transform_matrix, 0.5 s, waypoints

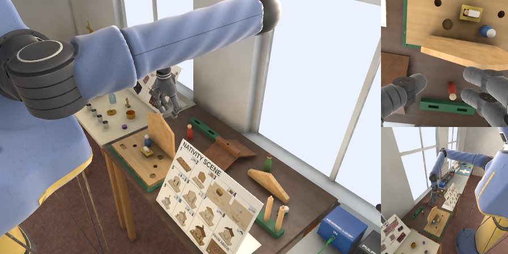R 655 -22 273, 11 1 -99, 15 99 3, 46, tips 0 -35 177, 15 33 178, -15 34 178. Base. Camera -199 -813 1048, 63 49 -60, 61 -79 -1
matrix: -0.983 0.147 0.112 0.655 0.150 0.989 0.014 -0.022 -0.109 0.031 -0.994 0.273; gripper: 0.046; thumb: 0.000 -0.035 0.177; index: 0.015 0.033 0.178; middle: -0.015 0.034 0.178
base: 0.000 0.000 0.000

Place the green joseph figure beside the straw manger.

matrix: -0.942 0.297 0.158 0.738 0.295 0.955 -0.034 -0.196 -0.161 0.015 -0.987 0.227; index: 0.015 0.034 0.178
